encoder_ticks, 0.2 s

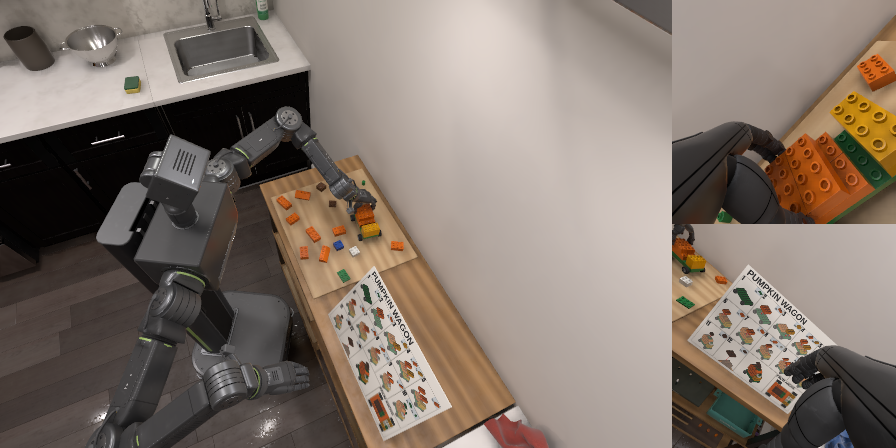R joints 122 100 -91 131 -79 80 -170, 359 -340 1152, 0 0 -100, 91 42 0, 81, tips 13 -10 103, 18 89 104, 3 90 105, -11 90 102, -24 88 86. L joints 94 64 -119 106 42 -59 87, 531 357 897, -1 5 -100, -90 -43 -1, 57, tips 12 -5 104, 20 -74 105, 5 -75 105, -9 -36 47, -18 -35 43. Torso joints 742. Base. Camera 480 -497 2068, -4 55 -83, 99 10 2
3439,3181,1018,3537,1154,2960,110,81,13,-10,103,18,89,104,3,90,105,-11,90,102,-24,88,86,3119,2780,690,3253,2527,1376,3043,57,12,-5,104,20,-74,105,5,-75,105,-9,-36,47,-18,-35,43,742,0,0,2048

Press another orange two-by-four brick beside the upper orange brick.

3438,3176,1017,3535,1153,2959,112,81,13,-10,103,18,89,104,3,90,105,-11,90,102,-24,88,86,3105,2774,687,3244,2514,1381,3054,43,16,-43,96,19,-55,104,5,-56,101,-9,-36,47,-18,-35,43,741,0,0,2048
